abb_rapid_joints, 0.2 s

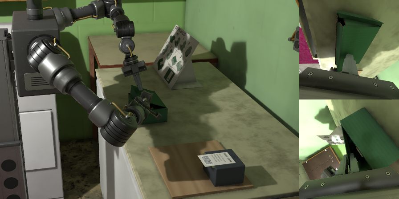R joints 48 45 -80 113 -4 -8 -18, 522 -56 99, 44 86 -25, -36 -9 -93, 8. L joints 101 18 -108 114 -54 -12 90, 507 30 131, 23 -34 -91, 97 -2 26, 0. Torso joints 838. Base. Camera 43 -1754 870, 25 88 -40, 96 -27 1
T_ROB_R: MoveAbsJ [47.6,45.2,-79.5,113.1,-3.8,-7.8,-17.8], vmax, fine, tool0;
T_ROB_R: g_MoveTo 8.1;
T_ROB_L: MoveAbsJ [100.6,18.3,-107.8,114.3,-53.5,-12.5,89.9], vmax, fine, tool0;
T_ROB_L: g_MoveTo 0.0;
Set_torso [837.6];
Set_base [0.0,0.0,0.0];

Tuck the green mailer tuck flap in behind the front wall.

T_ROB_R: MoveAbsJ [47.7,45.3,-79.8,113.1,-4.3,-7.8,-17.8], vmax, fine, tool0;
T_ROB_R: g_MoveTo 27.5;
Set_base [-0.1,0.0,0.0];
